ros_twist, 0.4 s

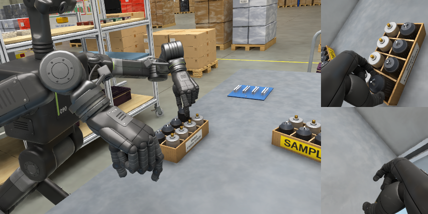R 499 -352 161, 0 0 -100, 100 0 0, 32, tips 15 14 124, 15 79 125, 7 43 74, -10 40 66, -21 39 59. L 465 130 85, 0 0 -100, -61 80 0, 22, tips 14 -21 124, 15 -72 125, 6 -45 62, -10 -43 56, -22 -41 51. Base. Camera 696 -742 456, -32 88 -36, 95 31 -9

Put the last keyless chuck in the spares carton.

right_twist: {linear: {x: 0.000, y: 0.000, z: 0.000}, angular: {x: 0.00, y: 0.00, z: 0.00}}
right_gripper: {position: 0.032}
right_thumb: {thumb_x: 0.000, thumb_y: 0.000, thumb_z: 0.000}
right_index: {index_x: 0.000, index_y: 0.000, index_z: 0.000}
right_middle: {middle_x: 0.000, middle_y: 0.000, middle_z: 0.000}
right_ring: {ring_x: 0.000, ring_y: 0.000, ring_z: 0.000}
right_little: {little_x: 0.000, little_y: 0.000, little_z: 0.000}
left_twist: {linear: {x: 0.001, y: 0.000, z: -0.040}, angular: {x: 0.00, y: 0.00, z: 0.00}}
left_gripper: {position: 0.007}
left_thumb: {thumb_x: 0.000, thumb_y: 0.000, thumb_z: 0.000}
left_index: {index_x: 0.000, index_y: 0.000, index_z: 0.000}
left_middle: {middle_x: 0.000, middle_y: 0.000, middle_z: 0.000}
left_ring: {ring_x: 0.000, ring_y: 0.000, ring_z: 0.000}
left_little: {little_x: 0.000, little_y: 0.000, little_z: 0.000}
cmd_vel: {linear: {x: 0.000, y: 0.000}, angular: {z: 0.000}}
